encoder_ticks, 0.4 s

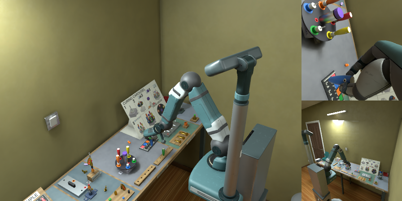R joints 7 30 129 -23 -40, 557 -70 166, 18 -41 -89, 91 40 0, 6, tips 15 31 124, 16 60 126, 7 45 63. Torso joints 718. Base. Camera -366 1064 1317, 54 -67 -51, -79 -61 -4
2126,2388,3516,1785,1596,6,15,31,124,16,60,126,7,45,63,718,0,0,2048

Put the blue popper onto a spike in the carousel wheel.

2005,2369,3476,1843,1601,0,16,41,122,17,50,122,7,45,63,718,0,0,2048
